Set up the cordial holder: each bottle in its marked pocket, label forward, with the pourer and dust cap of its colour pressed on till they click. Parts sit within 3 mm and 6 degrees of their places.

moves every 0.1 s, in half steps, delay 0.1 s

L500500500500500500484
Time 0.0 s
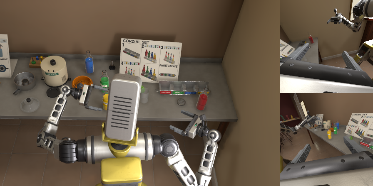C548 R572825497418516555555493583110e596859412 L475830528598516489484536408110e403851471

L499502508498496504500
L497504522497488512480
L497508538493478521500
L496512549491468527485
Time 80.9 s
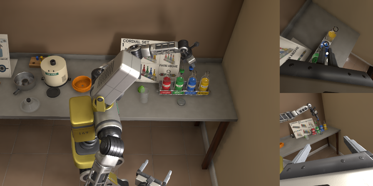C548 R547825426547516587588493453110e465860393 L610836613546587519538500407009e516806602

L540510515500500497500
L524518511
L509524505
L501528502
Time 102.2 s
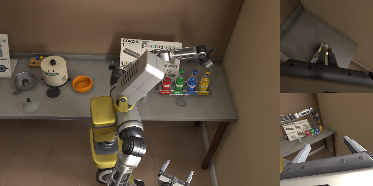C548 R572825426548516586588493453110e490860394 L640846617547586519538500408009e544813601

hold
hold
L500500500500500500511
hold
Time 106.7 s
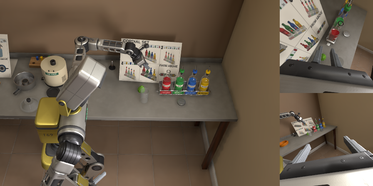C548 R498825407560516578580493440110e411860387 L537846616556581517528500404026e434803612

B457498555
R498500501 L496498501 B451497563
B449497565
R500500500 B452498562
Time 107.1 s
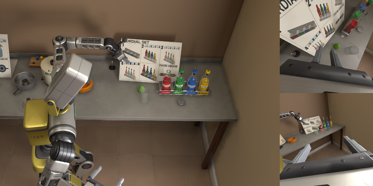C548 R491825416548516587588493453110e409860383 L498845629553581525542500409026e396803609

B460498553
B470498540
B483499523
R503500498 L504502499
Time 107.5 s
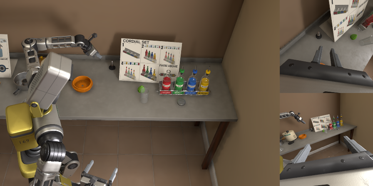C548 R483825425533516593594492468110e408860379 L454845636549581533556500417026e358802600

L507504499
hold
R499500498 L500498500
hold
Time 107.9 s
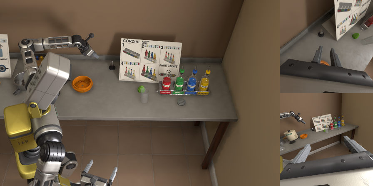C548 R483825425532516593595493469110e408860379 L452846636548581534557500418026e356803599

hold
hold
L484502515
L464504531500502500500
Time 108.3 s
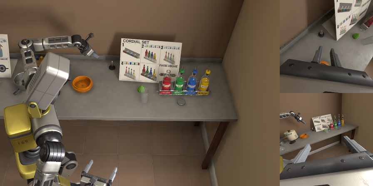C548 R483825425532516593595493469110e408860379 L452845636548581534557500418026e356803599

L441506551500504500500
L424508565500506500500
L409508569500508500500
L399506566500508500500
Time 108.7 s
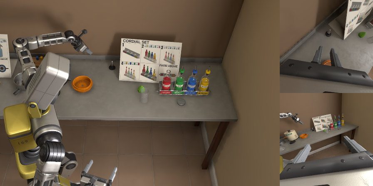C548 R483825425532516593595493469110e408860379 L438847648549581532554500416026e349799595

L392504557500508500500
L387504548500508500500e461494472
L384502537500510500500e459504471
L381504530500510500500
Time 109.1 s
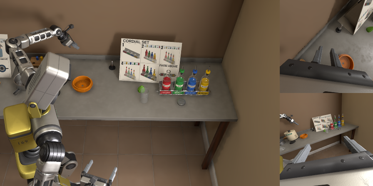C548 R483825425532516594595493469110e408860379 L414848660551581529549500413026e341795590

L380508523501510502500
L381516517501510502500
L382526509500508500500
L383538500500508500500
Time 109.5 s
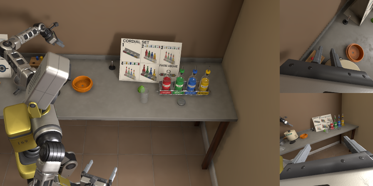C548 R483825425532516594595493469110e407859379 L388850664553581525543500410026e334796584

L389552488500508500500e474530477
L398562481500508500500e477534477
L410566479500508503500e484534487
L424564481500506503500
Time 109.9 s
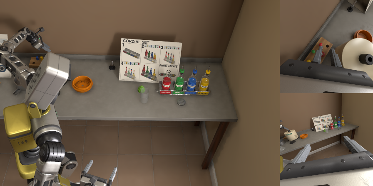C548 R483825425532516593595493469110e408860379 L364862662555580522538500407026e328802579

L452554487
L477540493500502500500
L492522499
hold
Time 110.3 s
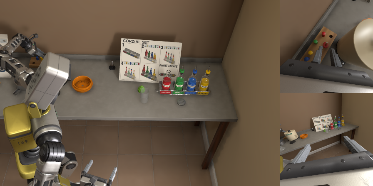C548 R483825425532516593595493469110e408860379 L356872659555581521536500407026e327808578

hold
hold
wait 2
L503500500
L504500502
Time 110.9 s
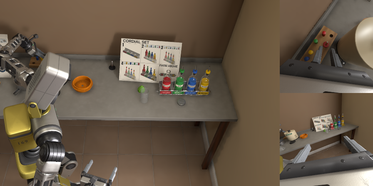C548 R483825425532516593595493469110e408860379 L355873659555581521536500407026e328809578

hold
hold
hold
L512518503
L526536507
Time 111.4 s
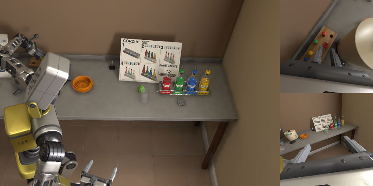C548 R483825425532516593595493469110e408860379 L356873660555581521535500407026e328809579

L534548511
L536550513
L530546512
L526540510
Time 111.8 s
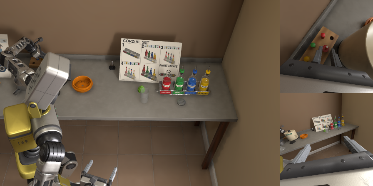C548 R483825425532516593595493469110e408860379 L362882662555581521535500406026e332813583

L515524506
L507510502
hold
hold
